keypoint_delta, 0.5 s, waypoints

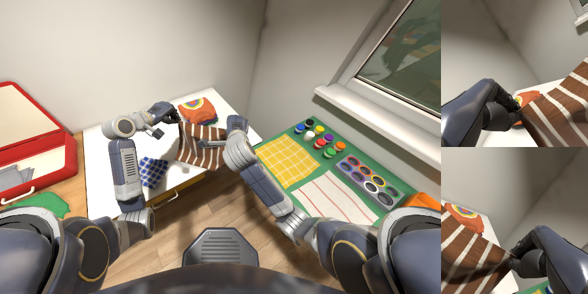R 41 446 397, -1 89 47, 8 -46 88, 0, tips 16 43 124, 22 51 126, 4 47 126, -12 47 122, -28 49 109. L -186 444 459, 25 88 41, -38 47 -80, 0, tips 16 -43 124, 22 -51 126, 6 -46 126, -12 -47 122, -27 -49 110. Base. Head 0 54. Camera 1431, 0 81 58, 100 0 0

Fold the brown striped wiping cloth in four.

R509519530500501501500501501t504536478i497477489m501489494r500500500l500500500 L508519530500499501500499501t505463478i497523489m499511494r500500500 B500500500 E501500
